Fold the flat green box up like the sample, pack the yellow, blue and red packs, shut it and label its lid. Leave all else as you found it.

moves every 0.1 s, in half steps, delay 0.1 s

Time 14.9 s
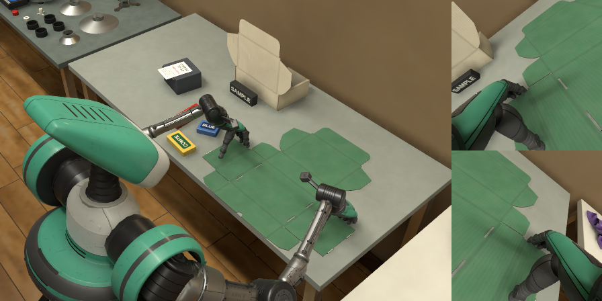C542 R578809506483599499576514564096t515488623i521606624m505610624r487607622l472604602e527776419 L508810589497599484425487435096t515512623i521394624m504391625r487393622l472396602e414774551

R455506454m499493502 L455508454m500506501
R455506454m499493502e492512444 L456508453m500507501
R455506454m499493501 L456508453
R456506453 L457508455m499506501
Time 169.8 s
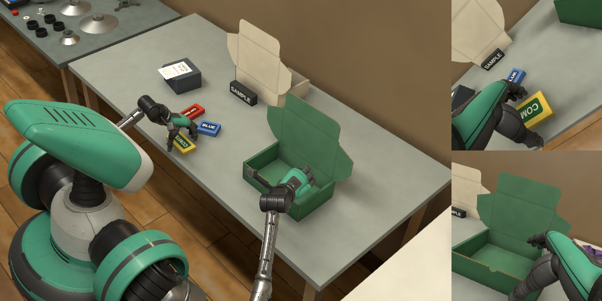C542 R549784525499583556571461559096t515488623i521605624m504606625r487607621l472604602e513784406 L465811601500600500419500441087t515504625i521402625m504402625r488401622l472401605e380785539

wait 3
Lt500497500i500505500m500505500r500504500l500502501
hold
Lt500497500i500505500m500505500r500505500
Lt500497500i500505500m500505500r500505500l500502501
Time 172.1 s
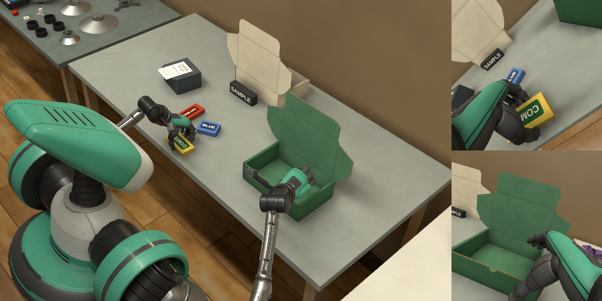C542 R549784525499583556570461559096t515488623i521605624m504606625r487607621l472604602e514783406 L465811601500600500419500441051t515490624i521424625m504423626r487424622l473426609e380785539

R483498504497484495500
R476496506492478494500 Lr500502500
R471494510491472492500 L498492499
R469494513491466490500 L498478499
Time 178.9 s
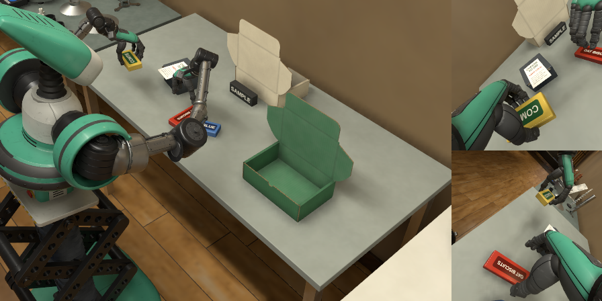C542 R467787638500600500429500570083t515498625i521595627m504596625r487597621l472596606e474755543 L415780683500600500413500451050t514489624i521424626m504424626r488423622l473427609e334778637

Rt500500499i500504498m500499500
Rm500501500
Ri500499499m500501500
R500500500t500499500i500499500
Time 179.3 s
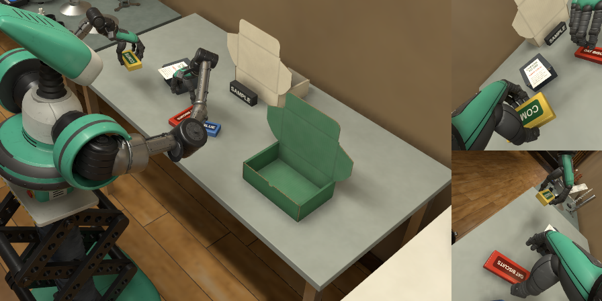C542 R467787638500600500429500570084t515498624i521599625m504595625r487597621l472596606e475755543 L415780683500600500413500451050t514489624i521424626m504424626r488423622l473427609e334778637

R500512500i500497500l501498501
R502526501
R502542501 Lt502485499
R502552501
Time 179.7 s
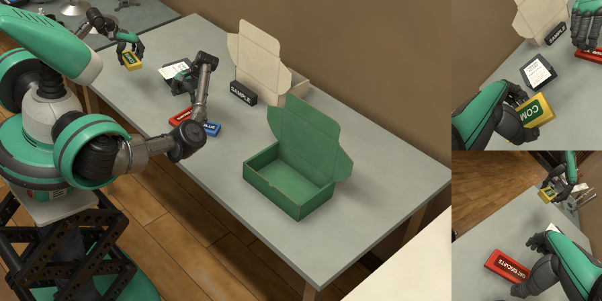C542 R467793638500600500429500570082t515498624i521595625m504595625r487597621l473594607e474757543 L415780683500600500413500451050t515489624i521424626m504424626r488423622l473427609e334778637

R502558501l500501500
R500558500
R500546500l499502500
R500534500
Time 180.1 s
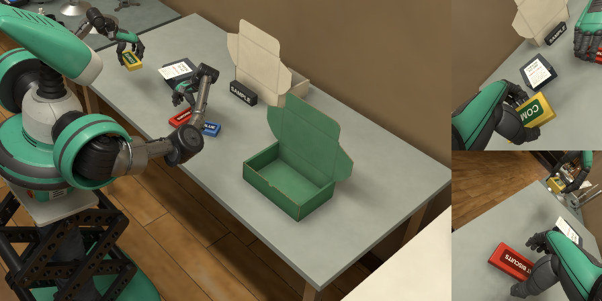C542 R467805638500600500429500570082t515498624i521595625m504595625r487597621l473596607e471762542 L415780683500600500413500451050t516489624i521424626m504424626r488424622l473427609e334778637

R500530500 Lt499485499
R500530497
R498518499
R500506500
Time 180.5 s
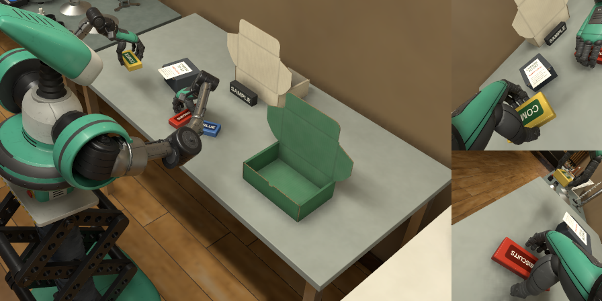C542 R467810638500600500429500570082t515498624i521595625m504595625r487597621l473595607e470764542 L415780683500600500413500451050t515489625i521424626m504424626r488424622l473427609e334778637

hold
hold
Rt500502500i500498500m500497500r500497500l500497501
Rt500505500i500495500m500495500r500495500l500495502
Rr500495500l500494502
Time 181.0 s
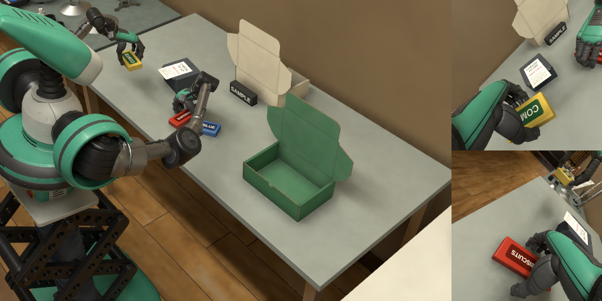C542 R467810639500600500429500570080t515499625i521594625m504594625r487595621l473592608e470764543 L415780683500600500413500451050t515489625i521424626m504424626r488424622l473427609e334778637

Rt500504500i500495500m500495500r500495500l500495500
Rt500504500i500495500m500495500r500495500
Rt500504500m500495500r500495500l500497500
Rt500504500i500495500m500495500r500495500l499495500
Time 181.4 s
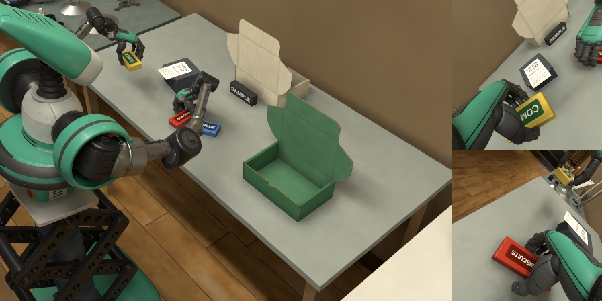C542 R467810638500600500429500570068t515505625i521588625m504588625r487588621l473585609e470764543 L415780683500600500413500451050t515489625i521424626m504424626r488424622l473427609e334778637

Rt500504500i500495500m500495500r500495500
Rt500504500i500495500m500495500r500495500l500496500
Rt500504500i500495500m500495500r500495500l500496500
Rt500504500i500495500m500495500r500495500l500495500
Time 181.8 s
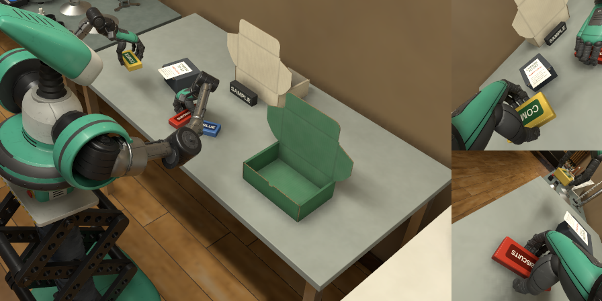C542 R467810638500600500429500570057t515509625i521582625m504582625r487582621l473580609e470764542 L415780683500600500413500451050t515489625i521424626m504424626r488424622l473427609e334778637

Rt500504500i500495500m500495500r500495500
Rt500504500i500495500m500495500r500495500l500495500
Rt500505500i500495500m500495500r500495500l500495500
Rt499500500i500495500m500499500r500495500l500495500
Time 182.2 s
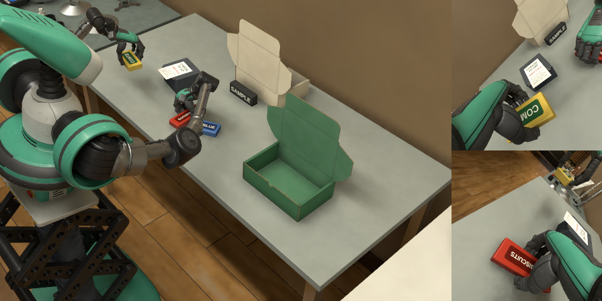C542 R467810638500600500429500570048t515513625i521576626m504576626r487576621l473574609e470764543 L415780683500600500413500451050t515489625i521424626m504424626r488424622l473427609e334778637

Rt500504500i500499500r500495500l500499500 Lt498485498
Rt500510499i500497499m500499499r500499500l500501500
Rt501516498i500496499m500497499r500499500
Ri500495499
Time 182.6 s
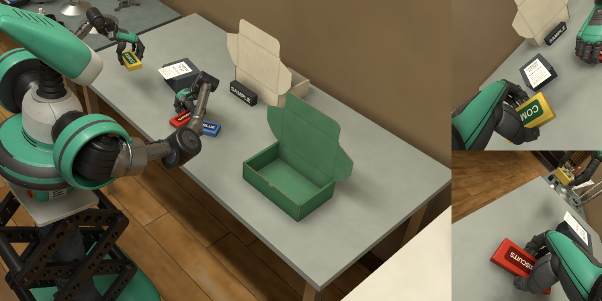C542 R467810638500600500429500570046t516514625i521575625m504575625r487574622l473572609e470764543 L415780683500600500413500451050t514489624i521424626m504424626r488423622l473427609e334778637

Rt500514498i500492499m500495499l500499500
Rm500494499l500498500
Rt499513498r501497499 Lt501485499
R500496500m500495499
R500480500
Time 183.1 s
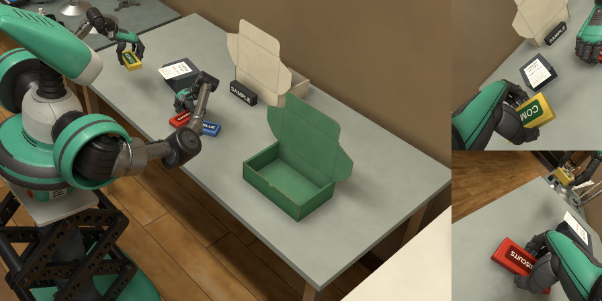C542 R467810638500600500429500570044t516515624i521575625m504574625r488574621l473570609e470764543 L415780683500600500413500451051t514489624i521424626m504424626r488423622l473427609e334778637

R498460499
R500438500
R501420498500502500500e518468500 L501498496
R503412497500504500500e521466497 L513498485
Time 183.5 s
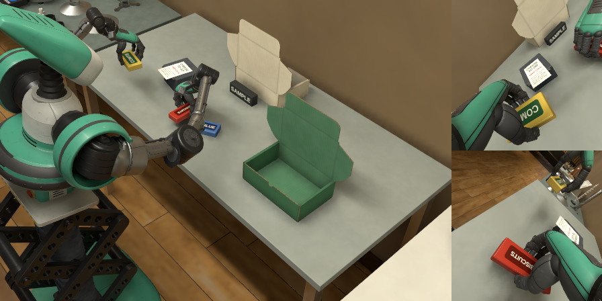C542 R467798638500600500429500571044t516515624i521574625m504574625r488574621l473570609e473759542 L416780683500600500413500451050t514489624i521424626m504424626r488423622l473427609e334778637

R506414489500506500500e522470492 L527498470500498500500
R515430476500512500500 L542498452500496500500
R526448462500518500500 L555496437500496500500
R536472444499526502500 L566496427500496500500
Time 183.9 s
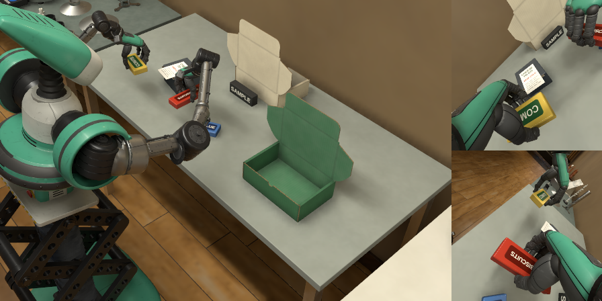C542 R471783634501600500436500576044t516515624i521574625m504574625r488574621l473570609e479756537 L424780674500600500414500449050t514489624i521424626m504424626r488423622l473427609e339779638

R542486434500532503500t499514498r500499500 L571498421500494500500
R547494430502534501500 L573498418500494500500
R547496427500534500500 L573496418500494500500
R547498427498536499500 L573496418
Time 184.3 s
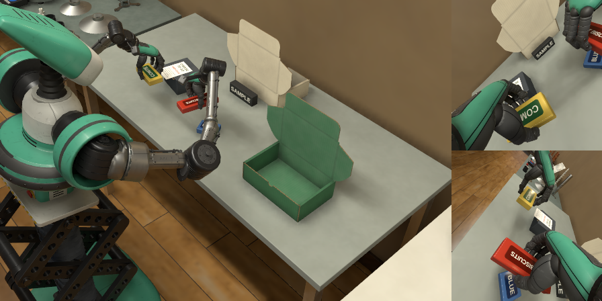C542 R480781619500600501457499590044t515515624i521574625m504574625r488574622l473570609e485760519 L440780656500600500416500445050t514489624i521424626m504424626r488423622l473427609e352781637

R547498427499536502500 L572496419500496500500
R547496427499534502500 L572498419500494500500
R547496427500534500500e511494418 L572498419501494498500
R547498427500536500500 L572498419501494498500
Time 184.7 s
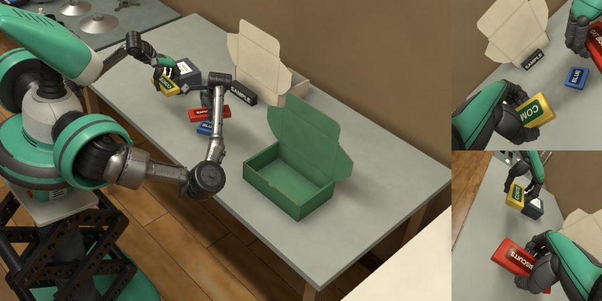C542 R491781603500600501482499598044t515515624i521575625m504574625r488574622l473570609e488761501 L456780639500600500419500442050t514489624i521424626m504424626r488423622l473427609e369782634

R548498426500536500500 L572496419498494499500
R548498426498536499500 L570496418498496499500
R547496427498536499500 L570498418500496500500e574480470
R546496429499534502500 L568498424500496500500e564462491
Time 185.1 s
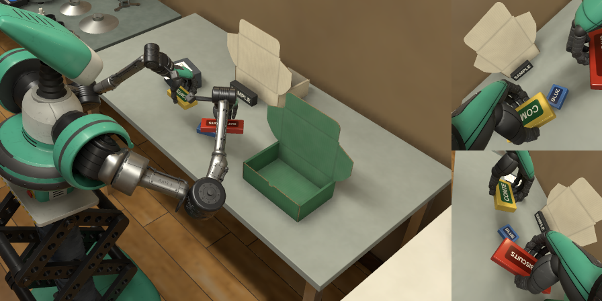C542 R501780587501600501510499599044t515515624i521574625m504574625r488574622l473570609e488759484 L472779621500600500421500439050t515489624i521424626m504424626r488423622l473427609e386779626

R547496427499534502500 L560498433501496498500e556450505
R547496427500536500500 L545498449501496498500e542454506
R547496427500536500500 L531498463e530464501
R547496427498536499500 L515496482498498499500e516480500
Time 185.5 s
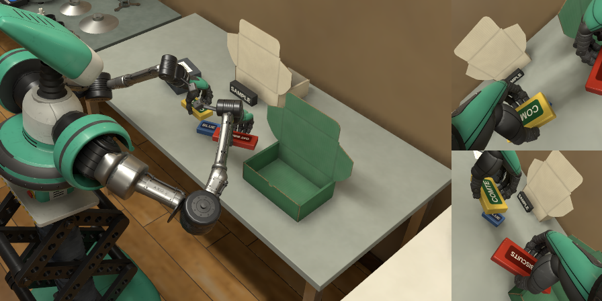C542 R512780571500600501536500593044t515515624i521574625m504574625r488574622l473570609e485753468 L483779609500600501423501436050t515489624i521424626m504424626r488423622l473427609e396770627

R546496429498536499500 L504498495
R543498432500534500500
R538498438500528500500
R532498451500522500500
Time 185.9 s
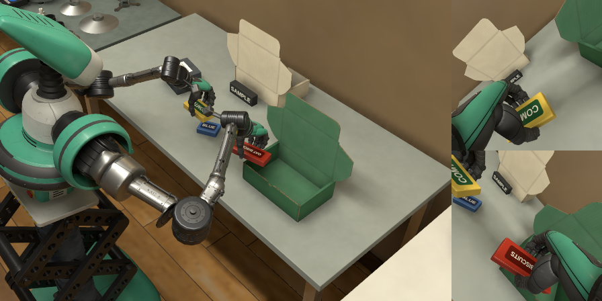C542 R521780556500600501558499581044t515515624i521574625m504574625r488574622l473570609e480745457 L484779609500600500423500436050t515489624i521424626m504424626r488423622l473427609e396769627

R522498467497516500500 L498498499
R511498483498510499500
R502498494
R498498499500500500500
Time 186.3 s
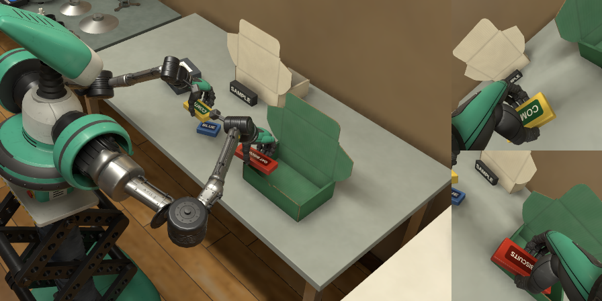C542 R525780552500600500565500576044t515515624i521574625m504574625r488574622l473570609e479743454 L484779609500600500423500436050t515489624i521424626m504424626r488423622l473427609e396769627

hold
L500498500
B500496500
B500490500
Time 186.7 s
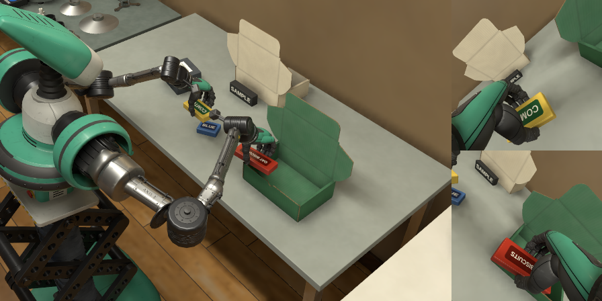C542 R525779551500600500565500576044t515515624i521574625m504574625r488574622l473570609e479743454 L484779609501600500423500436050t515489624i521424626m504424626r488423622l473427609e396769627

B500483501
B499475501
B499468500
B499463500
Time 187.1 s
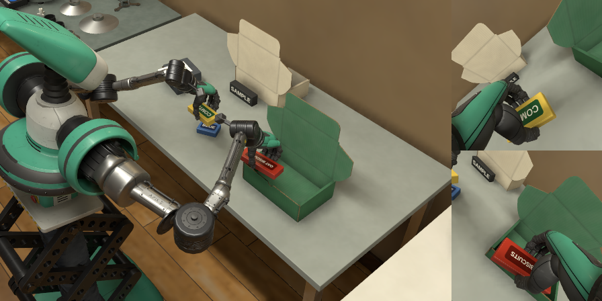C542 R531779544500600500564500576044t515515624i521574625m504574625r488574622l473570609e486743446 L490779601501600500423500436050t515489624i521424626m504424626r488423622l473427609e403769619

Lt502485499i500508499m500504499r499502500 B500458501
B500453501
B499449501
B499446501
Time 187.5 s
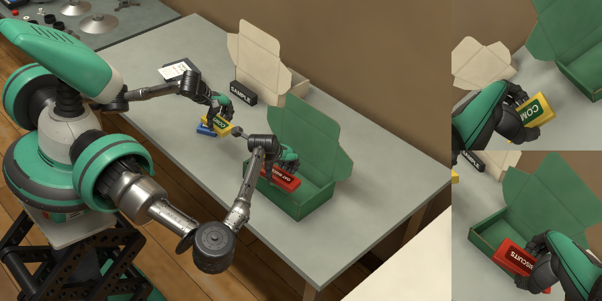C542 R544780528500600500564500577044t515515624i521574625m504574625r488574622l473570609e499743430 L503780585500600500423500436050t516489625i521424626m504424626r487424622l473427609e415769603

Lt499485498r500502499 B499444502
B499443501
B499442501
B499443501
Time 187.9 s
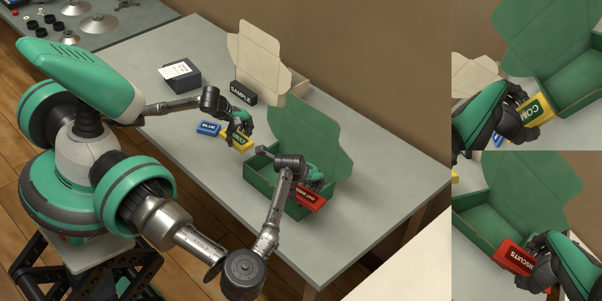C542 R559779509500600500564500577044t515515624i521574625m504574625r488574622l473570609e514743411 L518779566500600500424500435050t515489624i521424626m504424626r487424622l473427609e430769584

B499444501
B499447501
B499450501
B499454501
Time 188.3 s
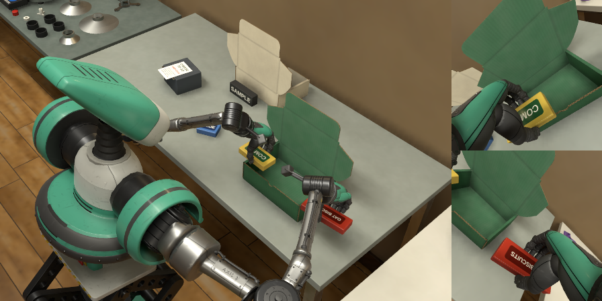C542 R574780491500600500564500577044t515515624i521574625m504574625r488574622l473570609e529743393 L533779548500600500424500435050t515489624i521424626m504424626r487424621l473427609e445769566

B500459501
B500464501
B500470501
B499477501
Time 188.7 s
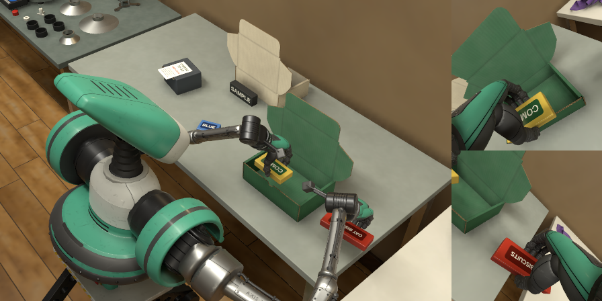C542 R585780479500600500563500577044t515515624i521574625m504574625r488574622l473570609e540743381 L543779536500600500424500435050t515489624i521424626m504424626r487424621l473427609e455769553

Lt498485498r501502500 B500484500
B500491500
hold
hold
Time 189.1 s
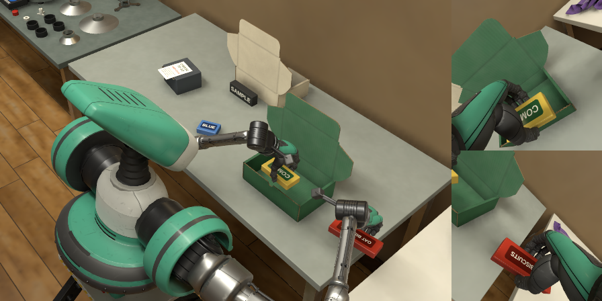C542 R587780476500600500563500577044t515515624i521574625m504574625r488574622l473570609e543743378 L546779532500600500424500435050t514489624i521424626m504423626r487423622l473427609e458769550

hold
hold
hold
L515502510t501485499e503486508
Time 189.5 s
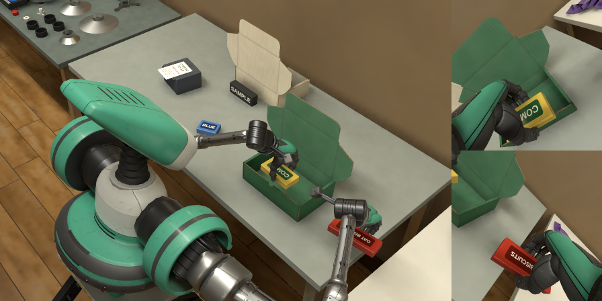C542 R587780476500600500563500577044t515515624i521574625m504574625r488574622l473570609e543743378 L545779533500600500424500435050t514489624i521424626m504423626r487423622l473427609e458769550

L530508526e507472516
L544518538e510462519
L549530541e512468510
L546546539
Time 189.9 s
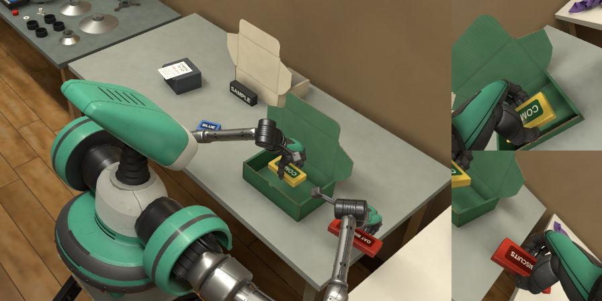C542 R587779476500600500563500577044t515515624i521574625m504574625r488574622l473570609e543743378 L554784540500600500424500435051t514489624i521424626m504423626r487423622l473427609e460762553

L536564528
L521578515
L508582506
L502570501
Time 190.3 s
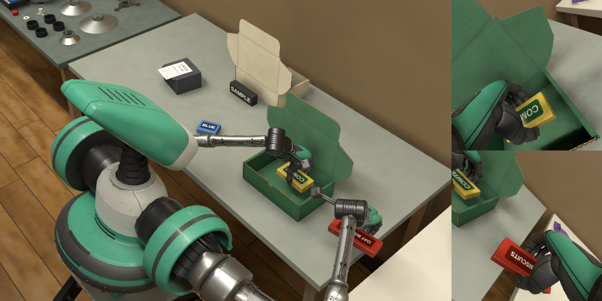C542 R587780476500600500563500577044t515515624i521574625m504574625r488574622l473570609e543743378 L559800544500600500424500435051t514489624i521424626m504423626r487423622l473427609e459767550

L500552500
L498538499
L498532499
L500518500
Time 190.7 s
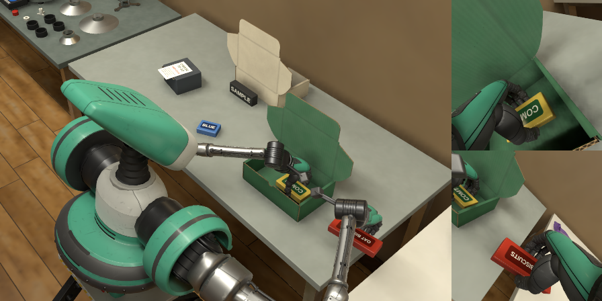C542 R587780476500600500563500577044t515515624i521574625m504574625r488574622l473570609e543743378 L559810544500600500424500435051t514489624i521424626m504423626r487423622l473427609e458770548

hold
L498498499
hold
Rt501514498m501496499r499498499
hold
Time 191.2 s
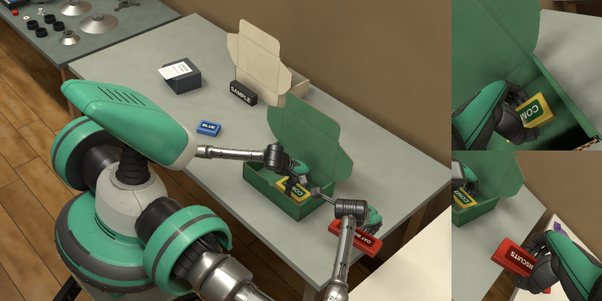C542 R587780476500600500563500577044t516515624i521575625m504574625r487574622l473570609e543743378 L559811544500600500424500435051t514489624i521424626m504423626r487423622l473427609e458771548

hold
L499496502
Le500492506
hold
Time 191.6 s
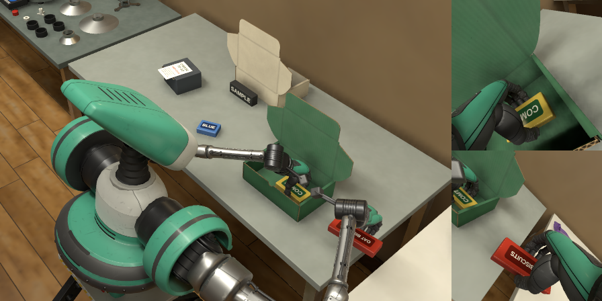C542 R587779476500600500563500577044t516515624i521575625m505574625r487574621l473570609e543743378 L559810544500600500424500435051t514489624i521424626m504423626r487423622l473427609e457770549

hold
hold
L498500499t501493500i500504500m500502500r500501500
Lt499500500i500501500m500501500r500501500
Rt499514498 Lt500501500i500499500m500499500r500499500l500499500
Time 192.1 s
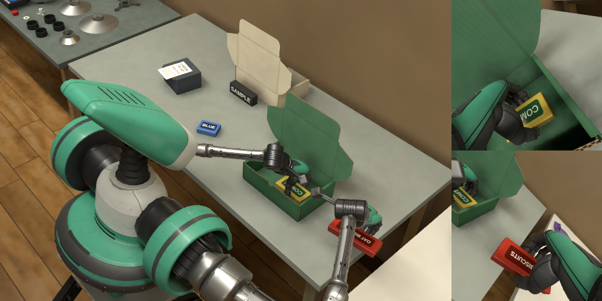C542 R587780476500600500563500577044t516515624i521575625m505574625r487574621l473570609e543743378 L559810544500600500424500435051t515489624i521424626m504423626r487423622l473427609e457770549

Lt500501500i500498500m500498500r500498500l500498500
Lt500501500i500497500m500497500r500497500l500497500
L500498500t500502500i500497500m500497500r500496500l500496500
Lt500507500i500490500m500490500r500490500l500487500
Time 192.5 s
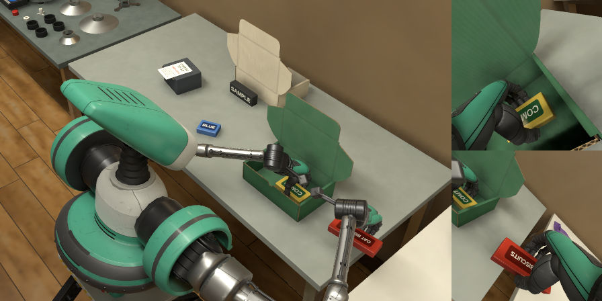C542 R587779476500600500563500577044t516515624i521575625m505574625r487574621l473570609e543743378 L559810544500600500424500435056t514492624i521421626m504421626r487421622l473425609e457770549

Li500489500m500489500r500489500l500483499
Lt500504500
Lt501500500i500496499m500496499
L500488500
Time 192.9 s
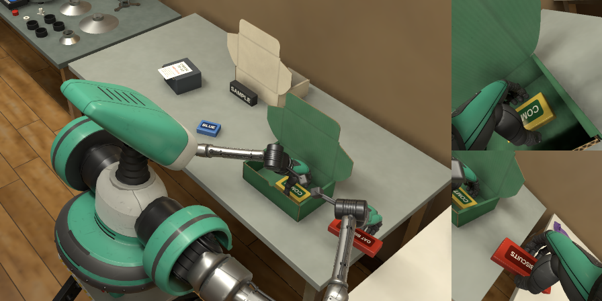C542 R587780476500600500563500577044t516515624i521575625m505574625r487574621l473570609e543743378 L559810544500600500424500435073t514498625i521410626m504410626r487410622l472408608e457770549

L500470500
L498446499
L498426499
L496412502
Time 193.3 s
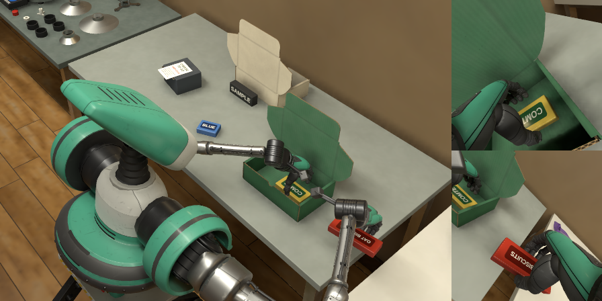C542 R587780476500600500563500577044t516515624i521575625m505574625r487574621l473570609e543743378 L559802544501600500424501435072t515497625i521410625m504409625r487410622l472408608e459767550

L492406509499502502500
L480416520499508502500e495466527
L466432534500514500500
L450450552500522500500
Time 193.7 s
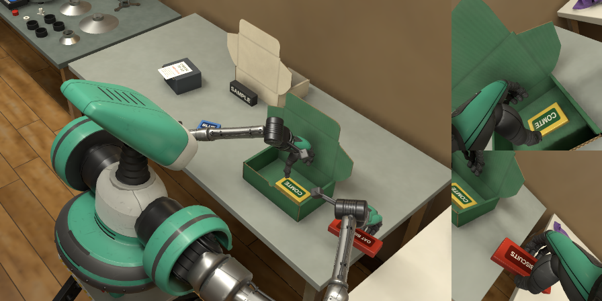C542 R587780476500600500563500577044t516515624i521575625m505574625r487574621l473570609e543742378 L556783547500600500422500438072t515497625i521409625m504409625r487410622l472408608e457760556

L437468565500528500500
L429478574500530500500
L425482576499530502500
L425482576499530502500
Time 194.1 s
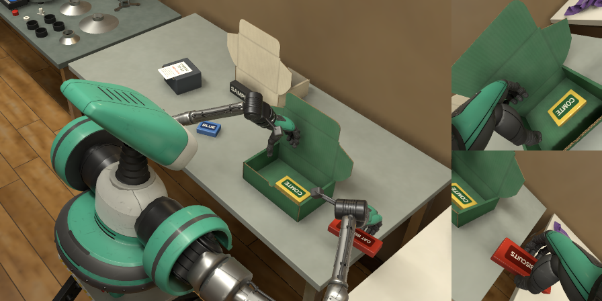C542 R587780476500600500563500577044t516515624i521575625m505574625r487574621l473570609e543743378 L542776562501600500410501455072t515497625i521409625m504409625r487410622l472408608e441761566

L427482577499532502500
L427486577500532500500e420486529
L427496577500532500500
Rt498514498m500496499r501499500 L427506577500532500500
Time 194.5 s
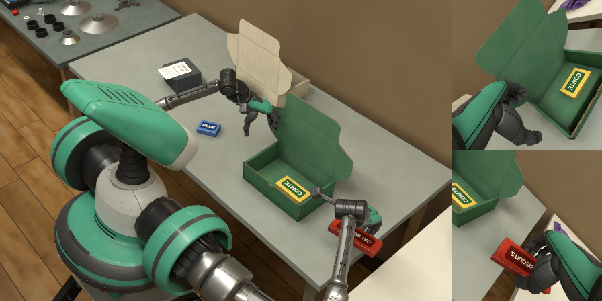C542 R587780476500600500563500577044t516515624i521575625m505574625r487574621l473570609e543743378 L526773578500600500402501478072t515497625i521409625m504409625r487410622l472408608e423759573

L427516577499532502500
L428524575499530502500
L429530574500530500500
L429532574500532500500
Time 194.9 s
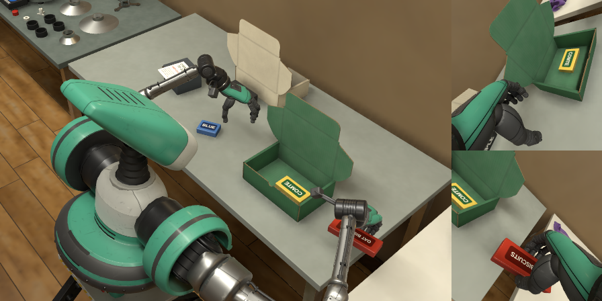C542 R587779476500600500563500577044t514515624i521574625m504575625r487575621l473570609e543743378 L510777595500600500400500501072t515497625i521409625m504409625r487410622l472408608e410758574

L426532574500532500500
Rt501514498 L431530572500530500500
L436530566500530500500
L446524557502524501500
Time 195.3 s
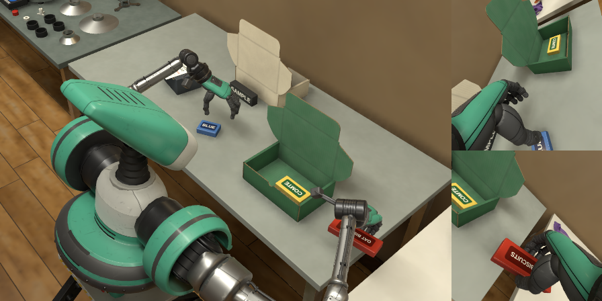C542 R587779476500600500563500577044t515515624i521574625m504575625r487575621l473570609e543743378 L496783609500600500402500522072t515497625i521409625m504409625r487410622l472408608e406757574

L459516542502518501500
L476508525500512500500
L489504509
hold
